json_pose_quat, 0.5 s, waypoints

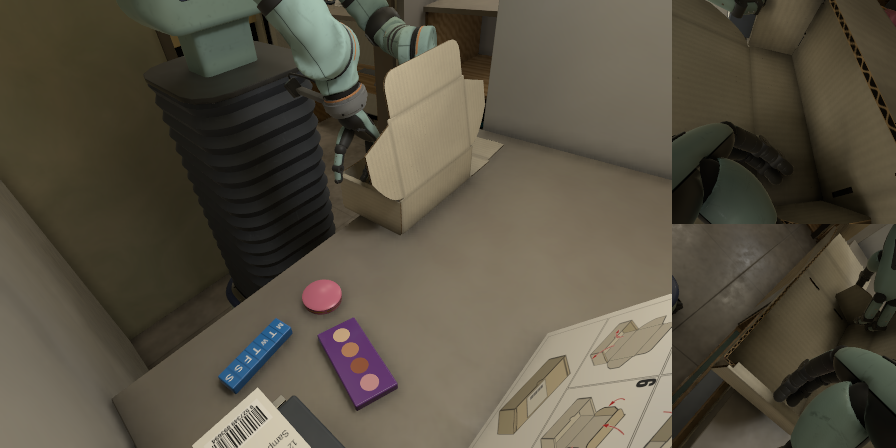R 479 -52 934, 11 -44 -89, 10 90 -43, 48, tips 13 7 104, 18 63 104, 4 72 105. L 512 173 895, 41 28 -87, -60 80 -3, 51, tips 13 -4 104, 17 -67 106, 4 -69 105. Base. Camera 898 -399 1286, -63 44 -63, 65 75 -12
{"right": {"position": [0.479, -0.052, 0.934], "rotation": [0.067, 0.037, 0.972, -0.222], "gripper": 0.048, "thumb": [0.013, 0.007, 0.104], "index": [0.018, 0.063, 0.104], "middle": [0.004, 0.072, 0.105]}, "left": {"position": [0.512, 0.173, 0.895], "rotation": [0.245, -0.306, 0.917, 0.068], "gripper": 0.051, "thumb": [0.013, -0.004, 0.104], "index": [0.017, -0.067, 0.106], "middle": [0.004, -0.069, 0.105]}, "base": [0.000, 0.000, 0.000]}

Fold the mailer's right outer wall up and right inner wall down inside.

{"right": {"position": [0.491, -0.026, 0.946], "rotation": [0.042, 0.062, 0.985, -0.153], "gripper": 0.059, "index": [0.019, 0.081, 0.104]}, "left": {"position": [0.497, 0.187, 0.944], "rotation": [0.200, -0.432, 0.878, 0.050], "gripper": 0.050, "thumb": [0.013, -0.008, 0.104], "index": [0.017, -0.070, 0.105], "middle": [0.004, -0.070, 0.105]}}
